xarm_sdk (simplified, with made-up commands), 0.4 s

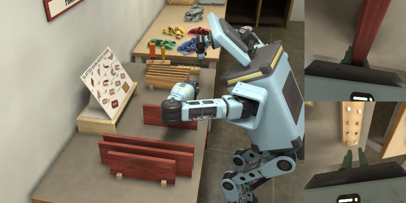R 576 -508 100, 11 -37 -92, 56 -75 36, 19. L 372 152 78, 0 0 -100, 29 -96 0, 19. Base. Camera -166 1460 1117, 43 -72 -55, -87 -49 -3
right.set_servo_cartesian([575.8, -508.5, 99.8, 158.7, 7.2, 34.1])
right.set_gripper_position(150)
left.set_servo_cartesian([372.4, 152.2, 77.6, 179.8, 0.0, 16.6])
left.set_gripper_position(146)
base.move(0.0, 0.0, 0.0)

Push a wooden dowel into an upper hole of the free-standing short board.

right.set_servo_cartesian([582.6, -495.5, 97.5, 160.2, 14.2, 50.8])
left.set_servo_cartesian([372.4, 152.2, 77.7, 179.8, -0.1, 16.6])
left.set_gripper_position(0)
base.move(0.0, 0.1, 0.0)
